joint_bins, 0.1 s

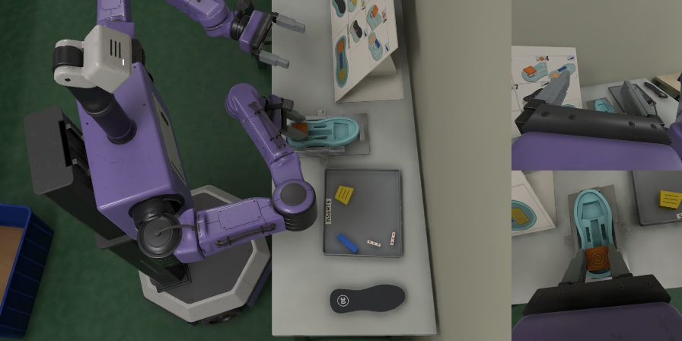R joints 89 8 78 109 8 122 77, 450 29 865, 61 -18 -77, -29 -96 0, 41. L joints 149 86 29 143 5 17 76, 483 143 1077, 76 -65 -11, -65 -76 -4, 94. Torso joints 690. Base. Camera 315 -665 2267, -1 40 -92, 95 -28 -13

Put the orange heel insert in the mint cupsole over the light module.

127 128 127 127 127 127 129 97 128 128 128 128 128 128 128 255 128 128 128 128
